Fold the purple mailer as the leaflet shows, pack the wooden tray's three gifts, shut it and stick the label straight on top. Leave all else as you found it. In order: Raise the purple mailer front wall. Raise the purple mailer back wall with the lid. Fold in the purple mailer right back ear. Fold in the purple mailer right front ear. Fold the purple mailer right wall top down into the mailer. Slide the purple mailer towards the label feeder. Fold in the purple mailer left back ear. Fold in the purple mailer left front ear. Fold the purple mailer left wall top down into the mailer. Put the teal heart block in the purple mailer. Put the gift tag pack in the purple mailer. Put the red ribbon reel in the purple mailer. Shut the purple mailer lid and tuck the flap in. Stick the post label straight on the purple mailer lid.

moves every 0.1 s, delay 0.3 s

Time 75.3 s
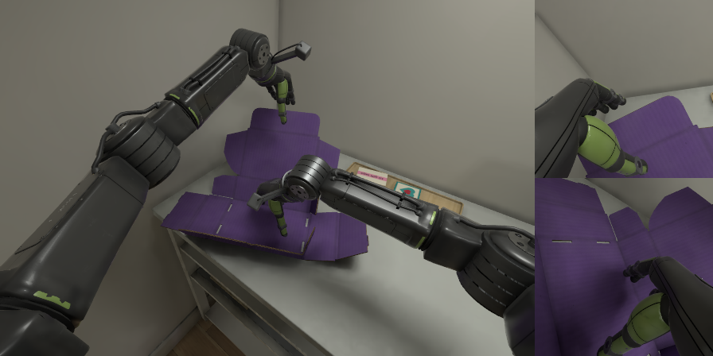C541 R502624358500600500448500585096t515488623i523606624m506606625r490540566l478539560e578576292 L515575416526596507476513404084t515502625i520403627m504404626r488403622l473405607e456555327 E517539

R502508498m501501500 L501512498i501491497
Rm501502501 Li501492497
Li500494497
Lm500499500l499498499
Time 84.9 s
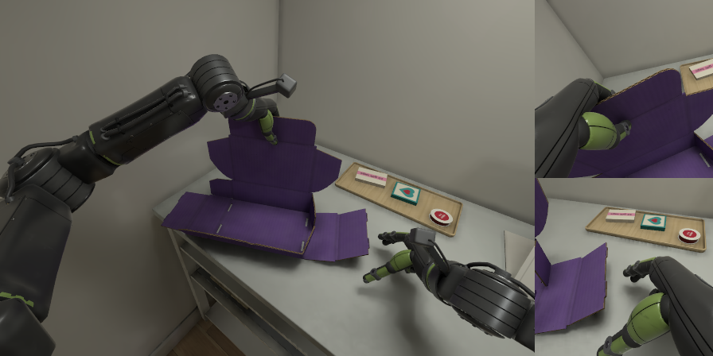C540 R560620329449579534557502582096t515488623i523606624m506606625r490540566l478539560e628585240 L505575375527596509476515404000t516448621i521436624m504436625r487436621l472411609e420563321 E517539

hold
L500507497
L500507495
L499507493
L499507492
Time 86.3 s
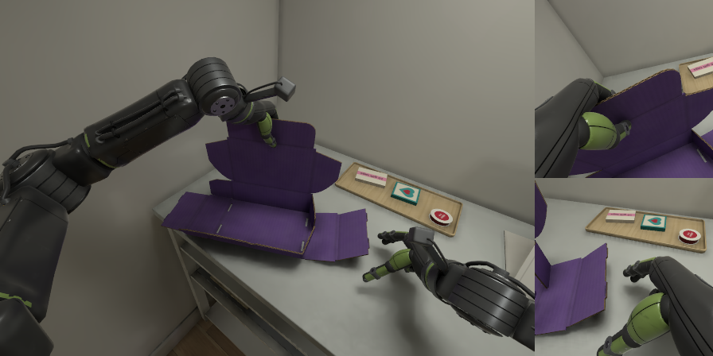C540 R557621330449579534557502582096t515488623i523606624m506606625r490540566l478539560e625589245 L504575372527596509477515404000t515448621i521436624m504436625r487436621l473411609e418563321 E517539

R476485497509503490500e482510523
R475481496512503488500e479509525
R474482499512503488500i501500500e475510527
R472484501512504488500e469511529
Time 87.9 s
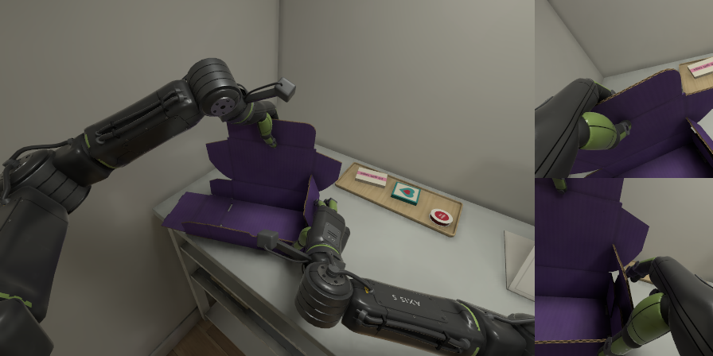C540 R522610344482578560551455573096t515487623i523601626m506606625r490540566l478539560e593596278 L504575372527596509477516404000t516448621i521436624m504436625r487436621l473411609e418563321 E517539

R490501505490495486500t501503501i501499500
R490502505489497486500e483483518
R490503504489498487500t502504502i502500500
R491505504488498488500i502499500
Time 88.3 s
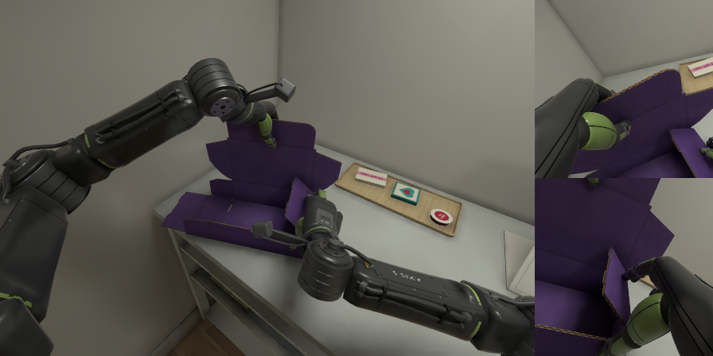C540 R520610347488587548535458584096t514486622i522598626m506606625r490540566l478539560e590590283 L504575372527596509477516404000t516448621i521436624m504436625r487436621l473411609e418563321 E517539

R492507504486499489500t502505502
R494507503485500489500t502504501
R495508502485499490500i502496501
R496509502484499491500i501495502
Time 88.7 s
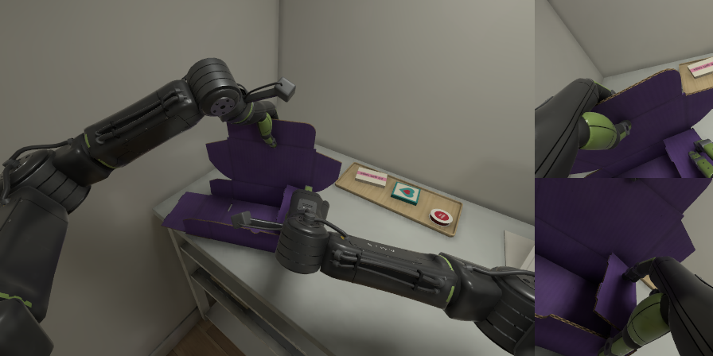C540 R517612348505594533525467591096t514487623i523599626m506606625r490540566l478539560e581584290 L504575372527596509477516404000t516448621i521436624m504436625r487436621l473411609e418563321 E517539

R497510500483499491500t502502501i501499500e481490508
R500511499483499492500i500507498m501497501e485485508
R503510498483498494500i499510497e491482507
R506505497485493497500m501495501e502479505
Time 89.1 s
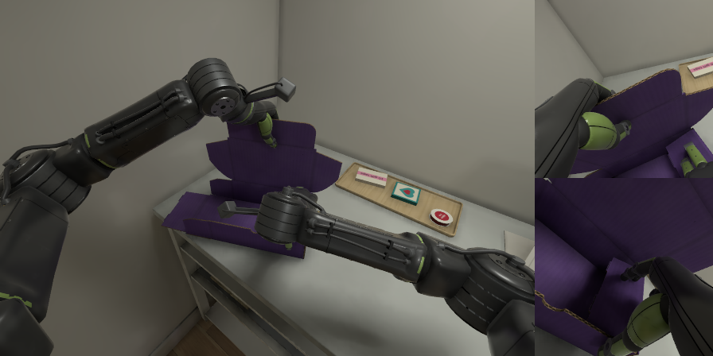C540 R515615348519597511520485597096t515489623i524596627m506609624r490540566l478539560e573580294 L504575372527596509476516404000t516448621i521436624m504436625r487436621l473411609e419563321 E517539

R509499497487487500500t500502500e514483501
R511496497488485501500t499501500i500501500m499495502e516489499
R510496497488485501500t498499500e514493498 Lt502481490m500509496r501504499
R509496497489484501500t499498499m498495501
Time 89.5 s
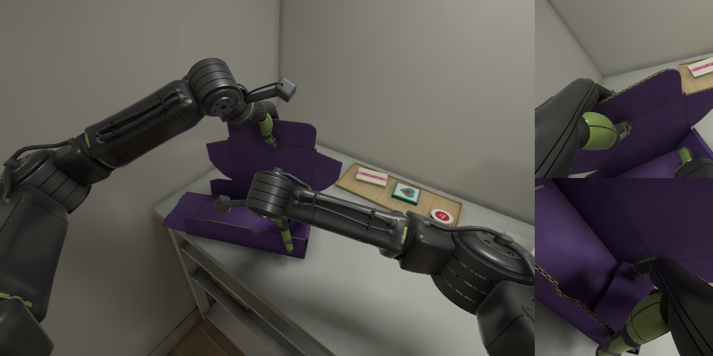C540 R516617347527596492510505599096t517489624i524605624m507608625r490540566l478539560e573571295 L505575372527596509476516404000t516448621i521436624m504436625r487436621l473411609e419563321 E517539

R510496497489484501500t499498499m499494501
R510497497492483501500
R511499498495482502500m499495501
R511500497497482502500
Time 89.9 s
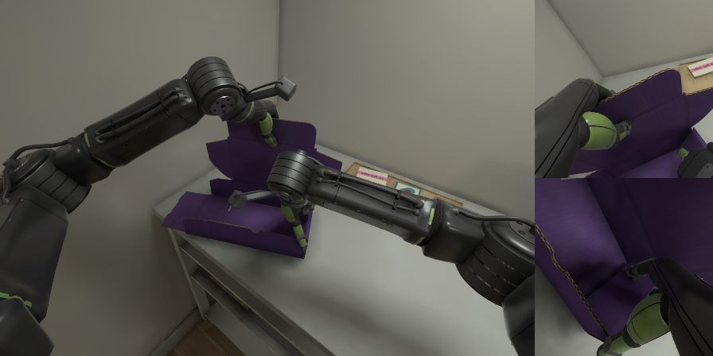C540 R520615346529594484485521597096t515488623i524606624m507607625r490540566l478539560e579568294 L505575372527596509476516404000t516448621i521436624m504436624r488436621l473411609e419563321 E517539

R511500497497482502500
R511500498498481503500
R511501499498482503500m499496500
R508501498498489501500
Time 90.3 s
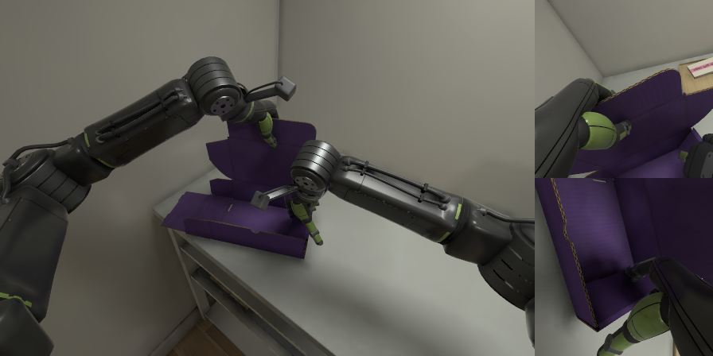C540 R523614345531594486459527587096t515488623i524606624m507606626r490540566l478539560e586569292 L505575372527596509476516404000t516448621i521436624m504436624r488436621l473411609e419563321 E517539

R504501498499497500500
hold
hold
R503501499498496499500t500509502i500495501m500493500
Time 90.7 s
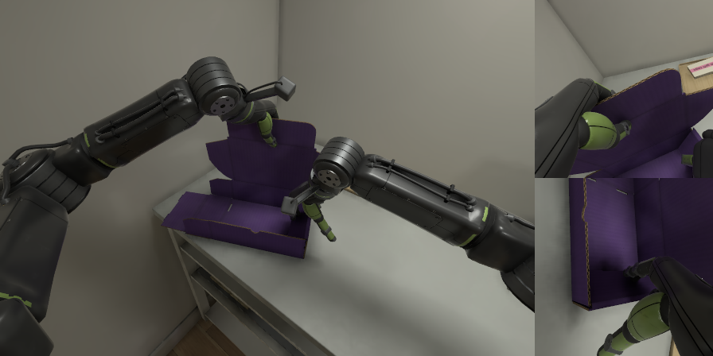C540 R526614346530595491441527576096t515488623i524606624m506607625r490540566l478539560e590570290 L504575372527596509476516404000t516448621i521436624m504436624r488436621l473411609e418563321 E517539

R504502501497492499500m500494500
R504502502497491499500i500494500m501494500
R503503502498490499500i500495500m500493501
R502503503498490499500i500495500m500498501
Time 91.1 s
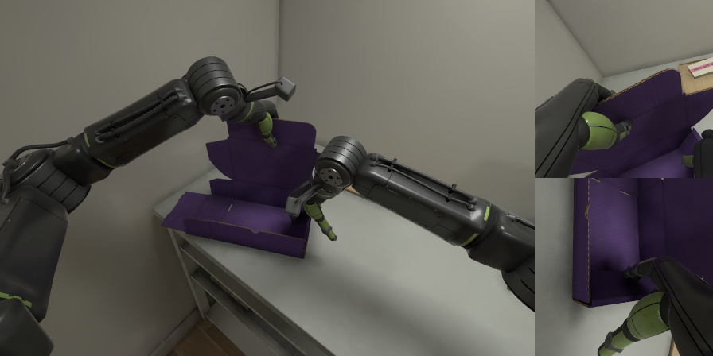C540 R527614346532594491435528571092t515495624i524601625m506604624r490540566l478539560e590570290 L504575372527596509476516404000t516448621i521436624m504436624r488436621l473411609e419563321 E517539

R502503503497490498500t500497500i500494500
R502502503497490498500t500495499i500495500
R501502503498490499500t500497500i500499500m500499500
R501502503498490499500t500505502i500497501m500495501r500500499l501500499
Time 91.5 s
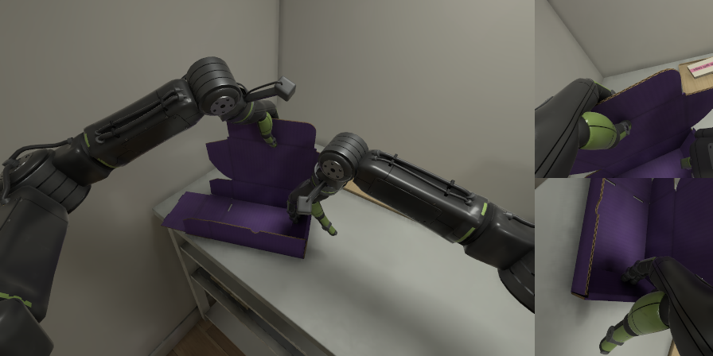C540 R527615348534594493426531560087t515496625i523595625m506602625r490540566l478539560e588570291 L504575372527596509476516404000t516448621i521436624m504436624r488436621l473411609e419563321 E517539

R501502503498490498500r500500498l501500498
R500502503498490498500t500505501m500496500r500500498
R500503502498490498500i500498500r500501498
R499503502498492498500t500501500i500497500l500500499
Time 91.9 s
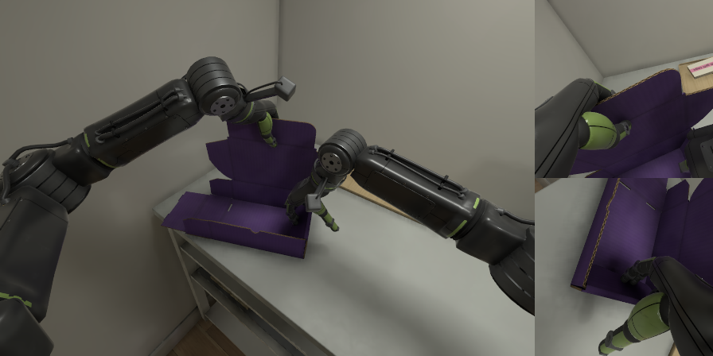C540 R528616350537593496419534547083t515498626i523592626m506598626r490540565l479539559e586570292 L504575372527596509476516404000t516448621i521436624m504436624r488436621l473411609e419563321 E517539

R499502501498495498500t500502500i500497500m500499500
R498502501498497498500i500497500m500498500
R498502500498499498500t500502500 Li500510497m501508497l499498499
R497502500i500497500m500498500
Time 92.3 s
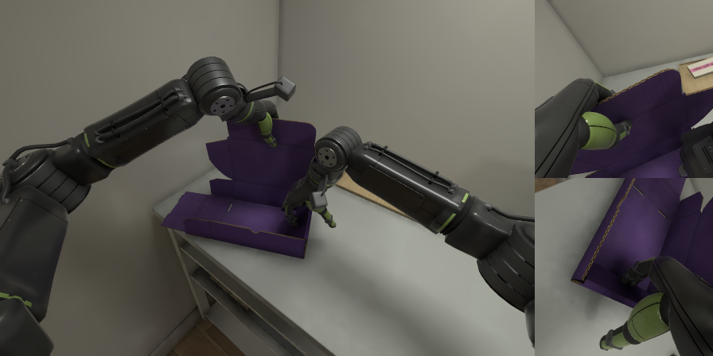C540 R527617351539592498415537536078t515501626i523590626m506596625r490541563l479539557e583569293 L504575372527596509476516404000t516448621i521436624m504436624r488436621l473411609e419563321 E517539

R497503500499500499500t500502499
R498503500i500498500m500498500e496496502
R498503500t500502499i500497500m500498500e497498501
R498502501t500503500i500496500m500497500
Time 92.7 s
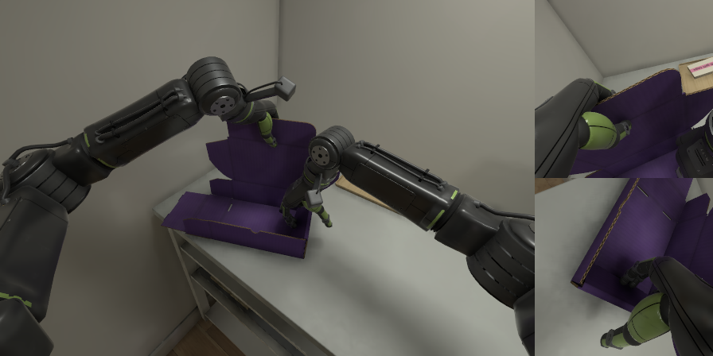C540 R525618351541591496415540534073t516503626i523588625m506594625r490541563l479539557e580569294 L504575372527596509476516404000t516448621i521436624m504436624r488436621l473412610e419563321 E517539

R498503501t500503500i500495500m500496500
R499503501t500504500i500496500m500496500
R499503500i500497500m500497500
R500502500t500504500i500496500m500497500
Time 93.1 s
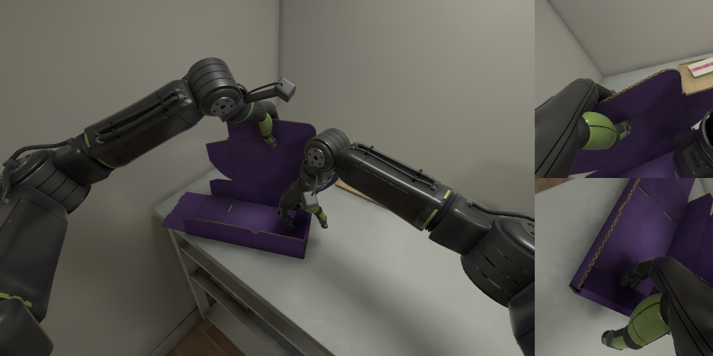C540 R524620352541591496415540534066t516506625i523584625m506590625r490541563l479539557e578569294 L504575372527596509476516404000t516448621i521436624m504436624r488436621l473412610e419563321 E517539

R500502500501500499500t500504499i500496500m500496499
R501502499504500499500i500496500
R502501499507499498500t500504499i500495500m500496500
R503501500509499498500t500505500i500494500m500495500
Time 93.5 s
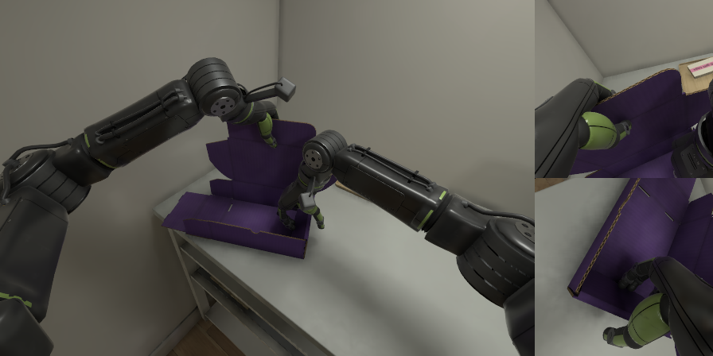C540 R524621352542591496415540534057t516511625i523580625m506586625r490541563l479539557e578570295 L504575372527596509476516404000t516448621i521436624m504436624r488436621l473412610e419563321 E517539

R502501500509499498500t500505500i500494500m500495500
Rt500505500i500494500m500495500
Rt500505500i499494500m500496500 Lr500503499l500496499
Rt500504499i499493499m500496500
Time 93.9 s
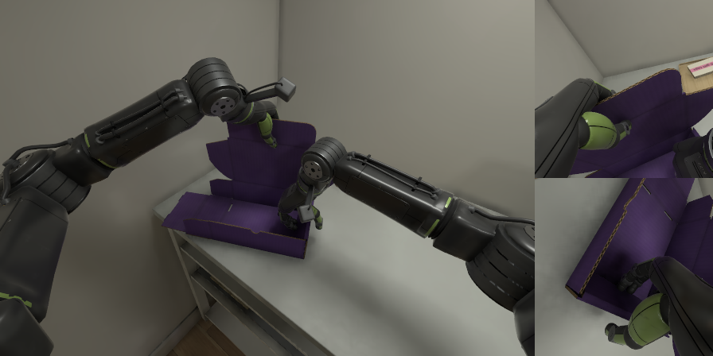C540 R524622352544590508416538538046t516516624i524576625m506580625r490541563l479539557e582570293 L504575372527596509476516404000t516448621i521436624m504436624r488436621l473412610e419563321 E517539

Rt500504499i499492499m500496500
Rt500504499i500492499m500496500
Rm500497500
Rt500502500i500493499m500497500
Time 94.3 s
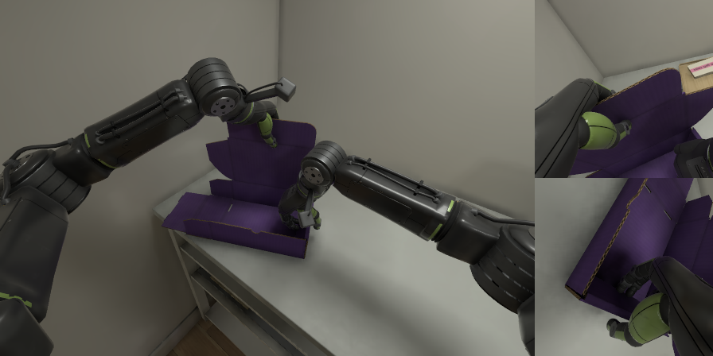C540 R524622352544589509416538538036t516522624i524572625m506575625r490541563l479539557e582571293 L504575372527596509477516404000t516448621i521436624m504436624r488436621l472409609e419563321 E517539

Rt500502500i499493499
R502499499501500501500
R502499499501499502500
R502498498501499502500
R502498498501499502500t500502500i499492499m500497499
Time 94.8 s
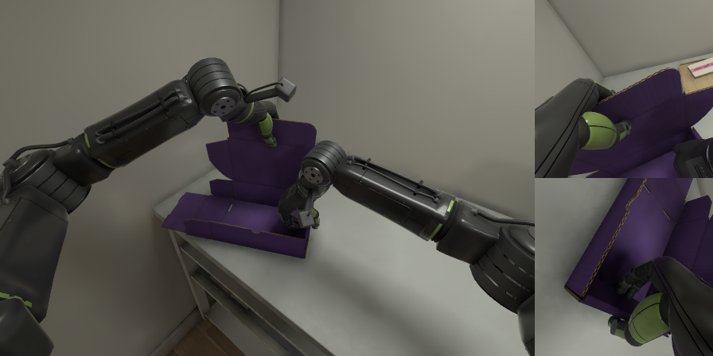C540 R524622352544589509416538538031t516525623i524570626m506572625r490541563l479539557e582571293 L505575372527596509477516404000t516448621i521436624m504436624r488436621l472409609e419563320 E517539

R502498499500500502500
R503498499500500502500t500502500 Ll501500500
R503499499501499503500
R503499499501499503500
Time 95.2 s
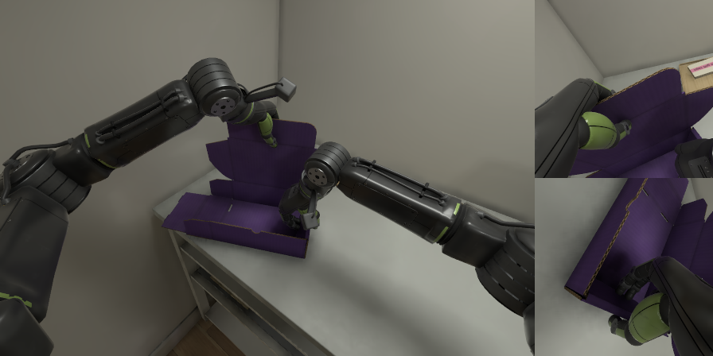C540 R524621352541591511414534538028t516526623i524569626m506570625r490541563l479539557e584571292 L505575372527596509477516404000t516448621i521436624m504436624r488436621l472409609e419563320 E517539

R503498499501499502500
R502498499501499502500
R502498498501500502500
R502498498501500502500t500502500i500492498m500498500
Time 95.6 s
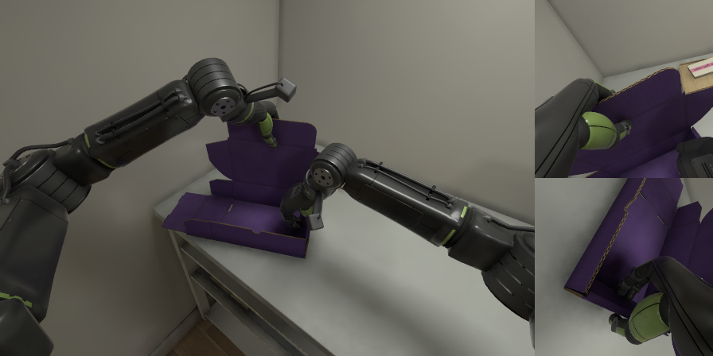C540 R524621352537592512412530537026t516528623i524569626m506570624r490541563l479539557e586572291 L505575372527596509477516404000t516448621i521435624m504436624r488436621l473409609e419563321 E517539

R502499499
Rm500498500
R501499499500500500500i499492499
hold
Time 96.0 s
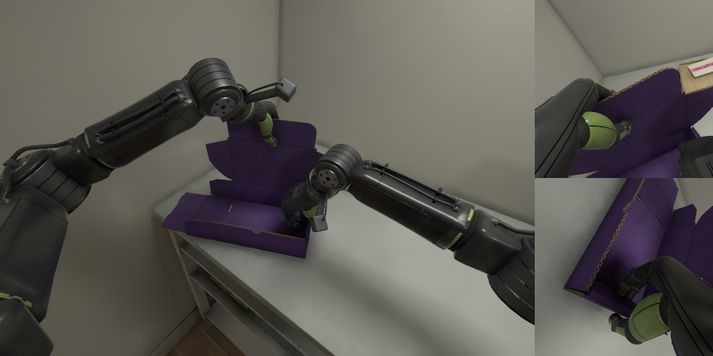C540 R524621352534593514411527537024t516529623i524567626m506568624r490541563l479539557e588573290 L505575372527596509477516404000t516448621i521435624m504436624r488436621l473409609e419563321 E517539

R501499499t499502500i499493499
hold
Rt500502499
hold
R503499499 L500510499497499501500
R504499499500499502500 L500512499496499501500
R505499499 L499513498
R504499499500499502500t500501500 Lt503477486i499513496l499502501
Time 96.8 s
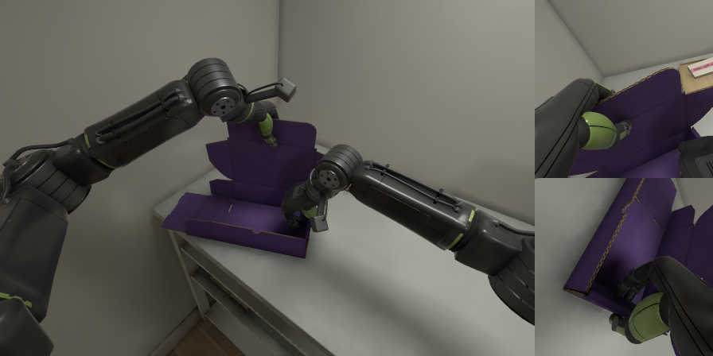C540 R524621352533593514411526537023t516529623i524566626m506567624r490541563l479539557e588573290 L505575372527596509477515404000t516448621i521435624m504436624r488436621l473409609e419563321 E517539

R504499499500499502500
R503499499500499502500
R503499499501499502500
R503499499501499503500
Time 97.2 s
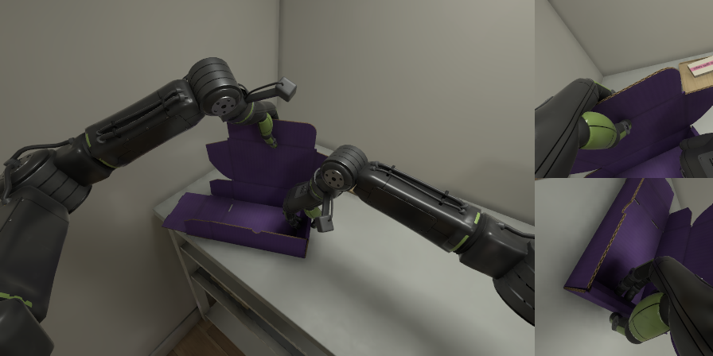C540 R525620353530594515409523536023t516530623i524568627m506568625r490541563l479539557e589574290 L504575372526596508477515404000t516447621i521435624m504435624r488435621l472410609e419563321 E517539

hold
R502499498500500502500
hold
R502499499500500501500
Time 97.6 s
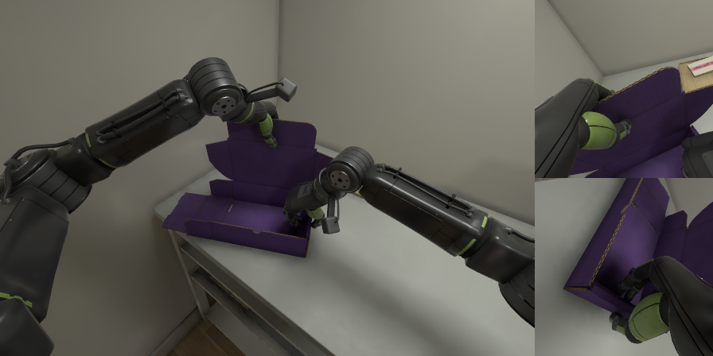C540 R525620353526595517408519535023t516530623i524567627m506568625r490541563l479539557e591575288 L504575372526596508477515404000t516447621i521435624m504435624r488435621l472411609e419563321 E517539

hold
Ri499493498
hold
hold
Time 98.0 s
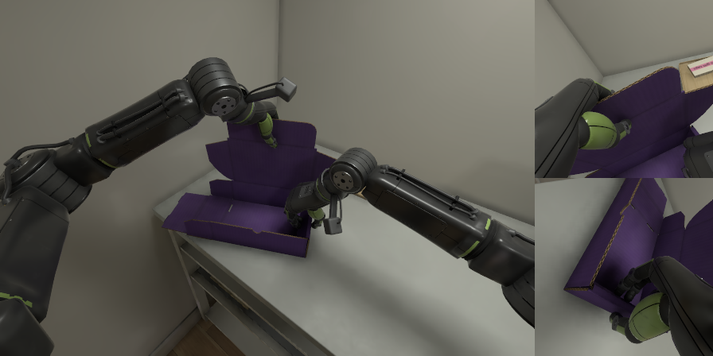C540 R525620352524596517408517535022t516530623i524567626m506568624r490541563l479539557e592576288 L504575372526596509477515404000t516447621i521435624m504435624r488435621l472411609e419563321 E517539

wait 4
R500499500 L500499499500500500500
hold
Rt500502500i499493499m500498500
Rt500507499m500497500r500500499
Rt501509498m500497500l500500499
R501499498t501511497i499493498m500496499 L501502498
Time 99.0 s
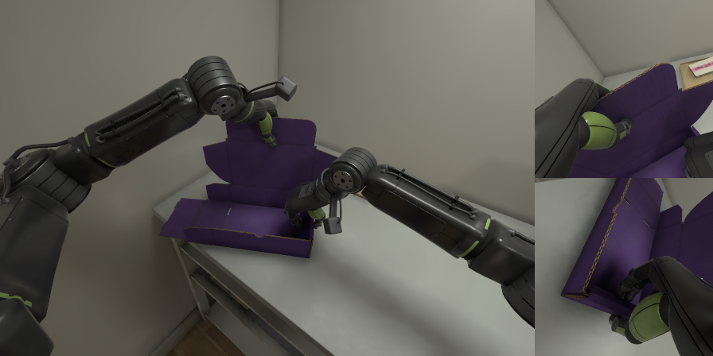C541 R525620352524596517408517535022t515528624i524563626m506566624r490541563l479539557e592576287 L504575372526596509477515404000t516447621i520435624m504436624r488437621l472411609e419563320 E517539

R501498497t501511497i499492498m500496499r500500499l500501499 L501505498498500499500
R501498497501500501500t501512497m500495499 L501507498
Rt501513497i499491498m500494498r500500499
R501499499500500500500t502514496i499489497m500493497l500500499
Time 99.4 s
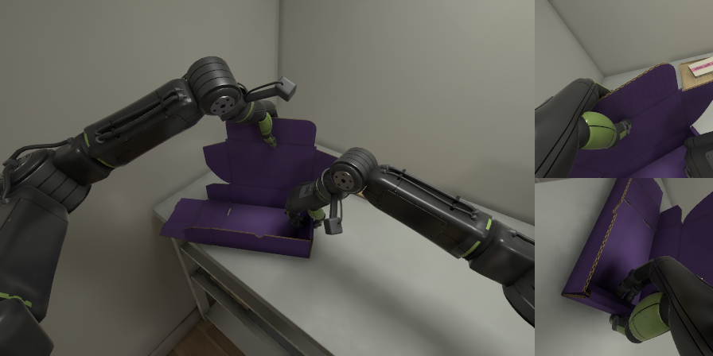C540 R525620352524596517408517535020t515529623i524563626m506565625r490541562l479540556e592576287 L504575372527596509477515404000t516447621i520435624m504436624r488437621l472411609e419563320 E517539

Rt502515496i498488497m500491497r500500499
Rt502516495i498488496
hold
R501499499t502519494i498487496m499491497r500501499l501500499
hold
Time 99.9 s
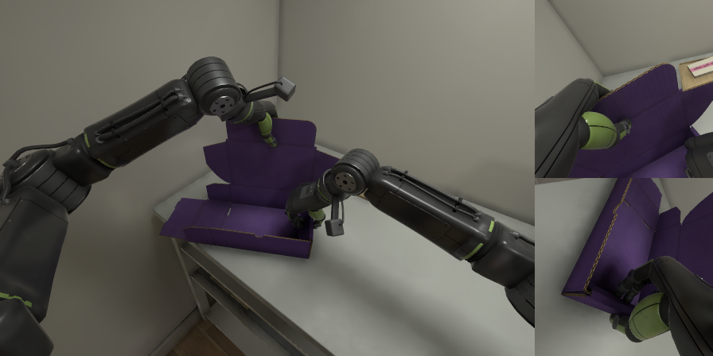C540 R525620352523596518408516535019t515530624i524563626m506565625r490541561l478540555e593576287 L504575372527596509477515404000t516447621i520435624m504436624r488437621l472411609e419563321 E517539

Rt503521493i498487496m499490496r499501499
Rt503522492i498486495m500489495r499500499l500501499
hold
Rt504524491i497485495m499488495r500500499
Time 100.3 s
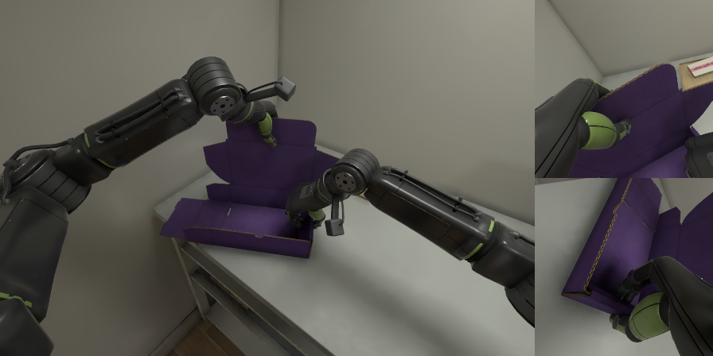C540 R525620352523596518408516535018t515530624i524562626m506565625r490542560l479540554e593576287 L504575372527596509477515404000t516447621i520435624m504436624r488437621l472411609e419563321 E517539

hold
Rt503525490i497485495m499488495r500501499l500500499
Rt504526489
Rt504528489i498485495m500488495r500501499
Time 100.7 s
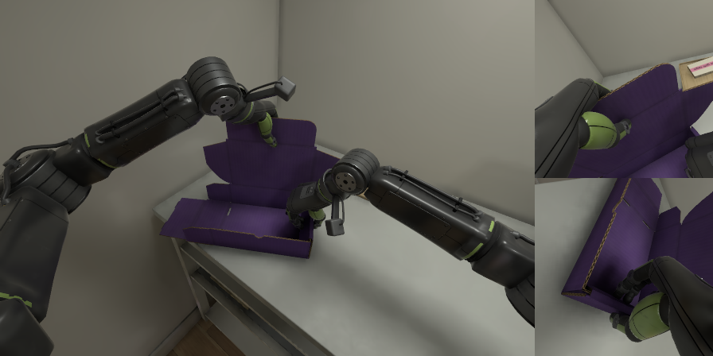C540 R525620352523596517408516535016t516531624i524561626m506563624r490542559l478541553e593576287 L504575372527596509477515404000t516447621i520435624m504436624r488437621l472411609e419563321 E517539

hold
Rt504528488i498486494m500489495r500500499
Rt504528487i498486494m499489495l500501499
R498499500497500501500t503525489i498488495m499490496r500500498
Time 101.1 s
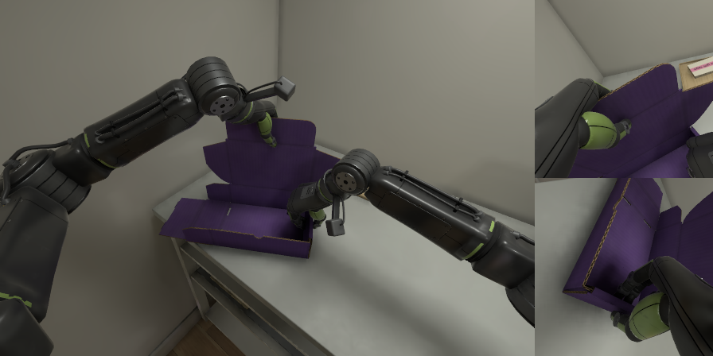C540 R526620352524596517408516535007t516535623i523556625m506559623r490543558l478541552e593576287 L504575372527596509477515404000t516447621i520435624m504436624r488437621l472411609e418563321 E517539

R498500501492500504500t502521492i497491497m499493498
R499502501487500506500t502519493i497493498m500494498
R500504502486499506500t502518494i498494498m500496499
R500507502486499506500t502516495r500501500 Li500515495r500501500
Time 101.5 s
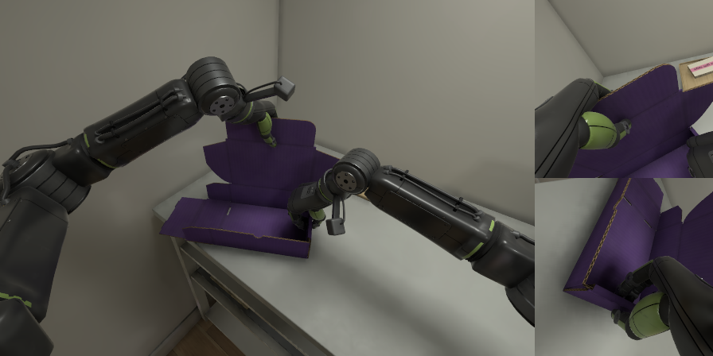C540 R525620352522597512408516534005t516535623i524554625m506557623r490543556l478542551e591576288 L504575372527596509477515404000t516447621i520435624m504436624r488436621l472411609e418563321 E517539

R499509501488500505500i499495498m500497499
R499510500491500503500t502515494m500498499l501500499
R500512499t502515495i500497499m500499500
R500514499
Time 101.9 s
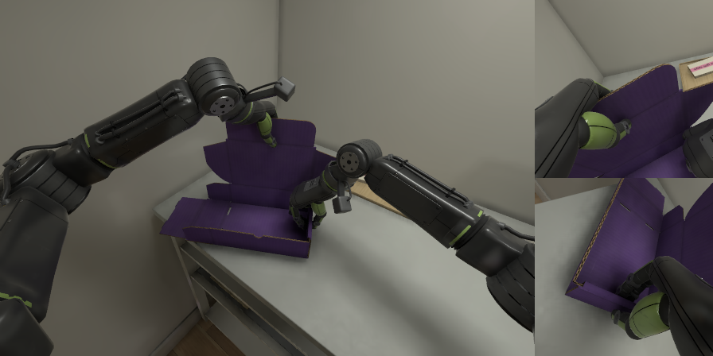C540 R525621353514599495406515531005t516535624i523554625m506556623r490543556l478542551e586576291 L504575372527596509477515404000t516447621i521435624m504436624r488436621l472411609e418563321 E517539

Rt502515496i499494498m500498500 L502507500498500500500
Rm500498499
hold
Ri499496498
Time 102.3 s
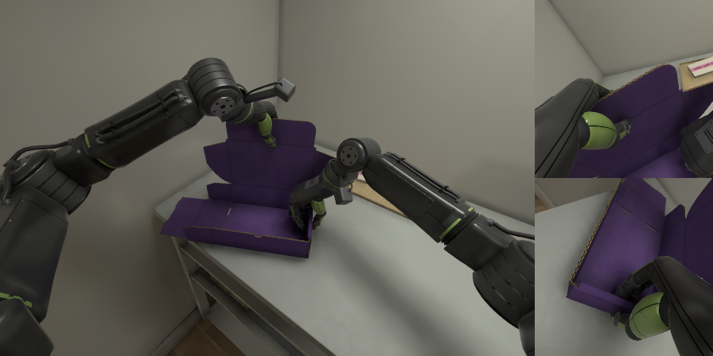C540 R525622353513599491406515530006t515533624i523552624m506556623r490543554l478542550e584576292 L504575372527596509477515404000t516447621i521435624m504436624r488436621l472411609e419563321 E517539

Rt502516495
R502511499t501512497i499497499r500500501
R503508499500499504500t500504499i500499500
R504504500502498506500t500499500i500501500m500501500r500500501
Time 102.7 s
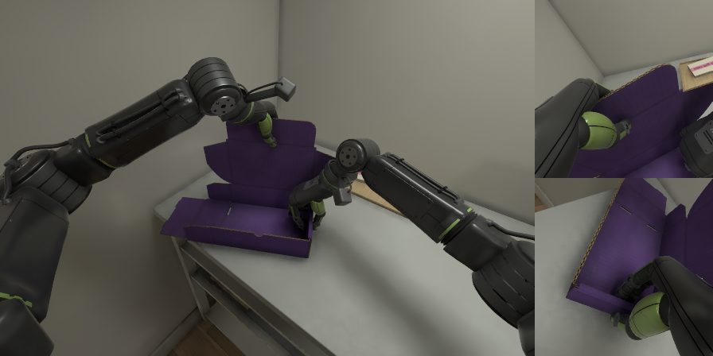C540 R525622353513599491406515530006t515532624i523551624m506554622r490543554l478542550e584577292 L504575372527596509477515404000t516447621i521435624m504436624r488436621l472411609e419563321 E517539

R505500500502498507500t500497500i500503500m500504500
R506496500503498508500t500496499i500505500m500506500 L501507499
R507490500505497510500t500488500i500517501m500514502r500499502l501498502
R505484500506497510500t500492500i500514501m500513503r500498504l501498505
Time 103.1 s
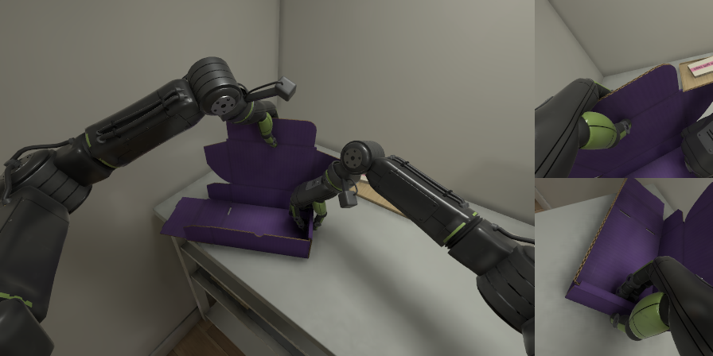C540 R525622353507600494404508527010t515529625i523552624m506556622r490544555l478542550e587578290 L505575372527596508477515404000t516447621i521435624m504436624r488436621l472411609e419563321 E517539

R503475498505499509500t500496500i500514501r500498507l500499504
R503470495503501508500i500506500m500504501r499499504l500499506
R507468493502502506500r500497504e517491493
R513470492501503504500r500498503l500499504
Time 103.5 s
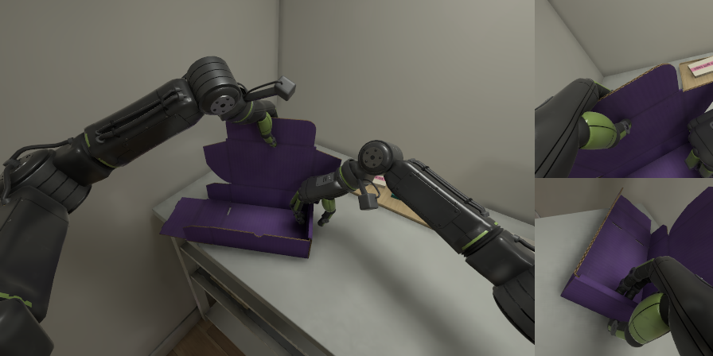C540 R526615353493600502403493524034t515521624i523569625m506570625r491542559l479540554e592580286 L504575372527596508477515404000t516447621i521435624m504436624r488436621l472411609e419563321 E517539

R521474492500505502500r500499503
R527480492500506501500
R530483492500505500500r500501501
R528483493500505500500r500501501
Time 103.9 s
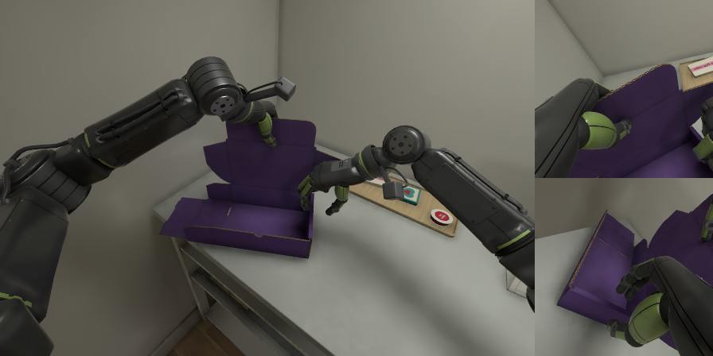C540 R532602350487599504405486529036t515521624i523572625m506572625r490539564l478539559e600577282 L504575372527596509477515404000t516447621i521435624m504436624r488436621l472411609e419563321 E517539

R517489495
hold
hold
hold
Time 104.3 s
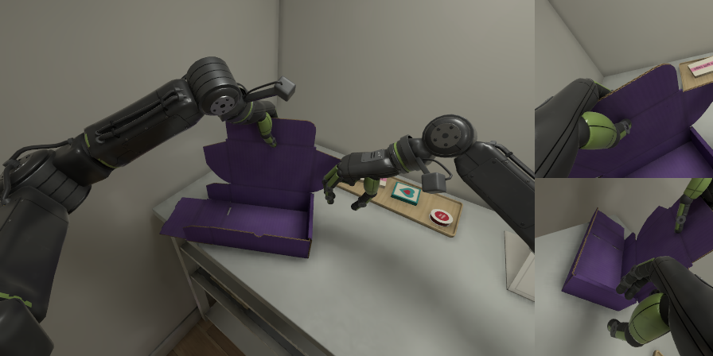C540 R543596348487599506408486535036t515521624i523572625m506572625r490540566l478539560e607575278 L504575372527596509477515404000t516447621i521435624m504436624r488436621l472411609e418563321 E517539

hold
Ri500501500
Rt500497501i500506502m500503501r500500501
Rt500487502i500513502m500511502r500499514l501499504
Rt500476501i499524501m499521502r498510539l501500525
Rt501474498i498524498m498527499r497540552l497524545
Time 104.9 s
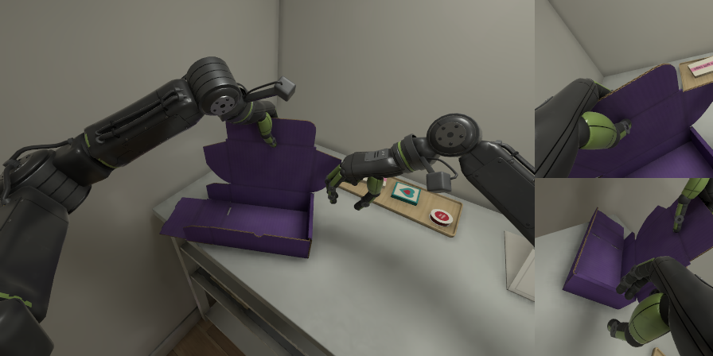C540 R543596348487599505407486535036t515521624i523572625m506572625r490540566l478539560e607575278 L504575372527596509477515404000t516447621i521435624m504436624r488436621l472411609e418563321 E517539

Rt501481497i498516497m498523498r496564537l493555539
Ri499508497m499513498r500547515l493558516
Rr501528500l496539496
Rr501511498l500514495
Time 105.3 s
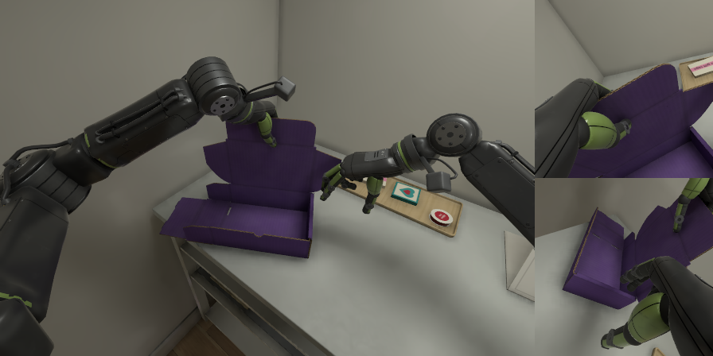C540 R543596348487599505407486535089t515494625i522599626m504598627r487564617l478550600e607575278 L504575372527596509477515404000t516447621i521435624m504436624r488436621l472411609e418563321 E517539

Rl500507496 L501507499
L502508503495500500500
L503508507492500501500
L503509508491500501500
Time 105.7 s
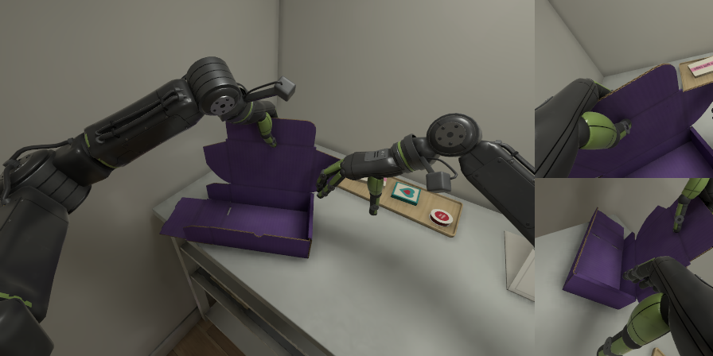C540 R543596348487599505407486535096t515488623i521601626m504606625r488606622l472601604e607575278 L504575372527596509477515404000t516447621i521435624m504436624r488436621l472411609e418563321 E517539

L503510508491500501500
L503510508490500501500
L503510508491500501500
L502510504494500501500
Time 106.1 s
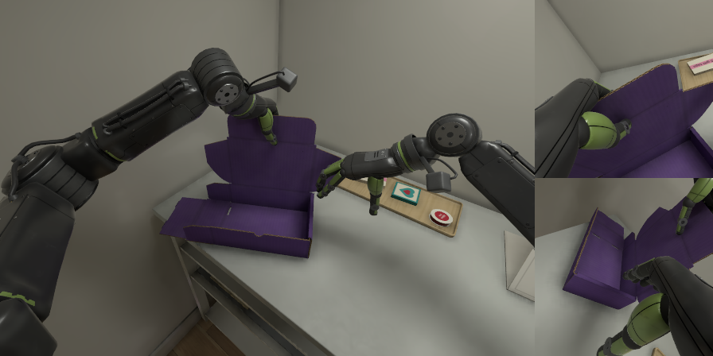C540 R543596348487599505407486535096t515488623i521601626m504606625r488607621l472602604e607575278 L505575376525597499477505403000t516447621i521435624m504436624r488436621l472411609e423562323 E517539

L501510499496500500500
hold
L501509498
L501509498
